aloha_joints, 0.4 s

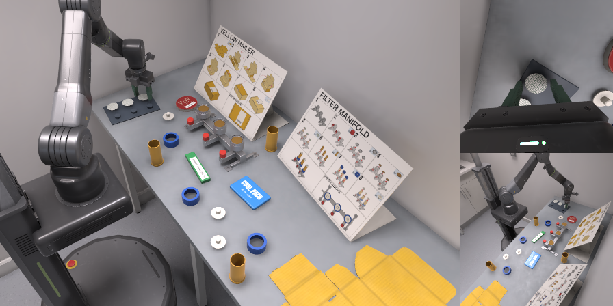R joints -51 58 76 0 46 21, 466 400 27, 0 0 -100, 51 -86 0, 58. Torso joints 490. Base. Camera -38 -951 1087, 41 57 -71, 82 -58 0
[-0.892, 1.020, 1.318, 0.000, 0.801, 0.362, 0.53, 0.490, 0.000, 0.000, 0.000]

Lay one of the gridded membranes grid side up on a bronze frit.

[-0.891, 1.016, 1.319, 0.000, 0.805, 0.364, 0.41, 0.490, 0.000, 0.000, 0.000]
